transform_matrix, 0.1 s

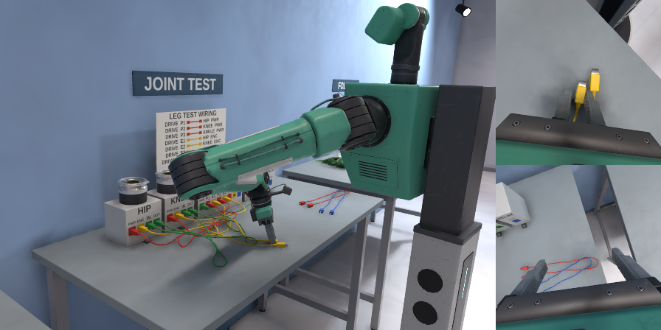R 554 -499 293, 38 0 -93, 0 -100 0, 110. L 344 190 18, -24 -20 -95, -66 75 1, 22. Camera -418 1121 537, 67 -71 -22, -72 -70 4
right matrix: 0.926 0.000 0.378 0.554 0.001 -1.000 -0.003 -0.499 0.378 0.003 -0.926 0.293; gripper: 0.110
left matrix: -0.714 -0.658 -0.239 0.344 -0.626 0.753 -0.203 0.190 0.314 0.005 -0.949 0.018; gripper: 0.022

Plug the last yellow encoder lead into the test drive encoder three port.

right matrix: 0.926 0.000 0.378 0.554 0.001 -1.000 -0.002 -0.499 0.378 0.003 -0.926 0.293
left matrix: -0.716 -0.658 -0.232 0.343 -0.626 0.753 -0.203 0.190 0.308 0.000 -0.951 0.016; gripper: 0.000
